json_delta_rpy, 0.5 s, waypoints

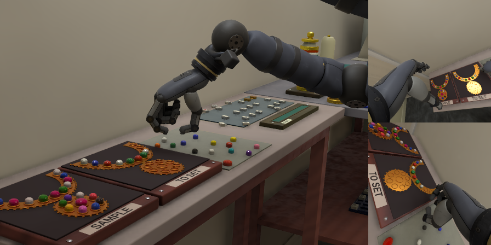R 613 -208 48, 1 0 -100, 91 42 1, 10, tips 18 29 106, 18 65 108, 7 43 74, -10 41 65, -22 40 59. L 611 10 366, 0 0 -100, -100 0 0, 96, tips 15 12 123, 21 -106 124, 4 -106 125, -13 -107 122, -28 -104 102. Camera 264 829 360, 29 -92 -25, -95 -31 4

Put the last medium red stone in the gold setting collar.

{"right": {"position": {"x": -75.9, "y": -120.8, "z": -21.0}, "rotation": {"roll": 0.0, "pitch": 0.3, "yaw": 0.1}, "thumb": {"thumb_x": 0.1, "thumb_y": -0.1, "thumb_z": 0.0}, "index": {"index_x": 0.0, "index_y": 0.6, "index_z": 0.0}, "middle": {"middle_x": 0.0, "middle_y": 0.3, "middle_z": -0.5}, "ring": {"ring_x": 0.0, "ring_y": 0.0, "ring_z": 1.1}, "little": {"little_x": 0.3, "little_y": 0.0, "little_z": 0.2}}, "left": {"position": {"x": 0.0, "y": 0.3, "z": -0.1}}}
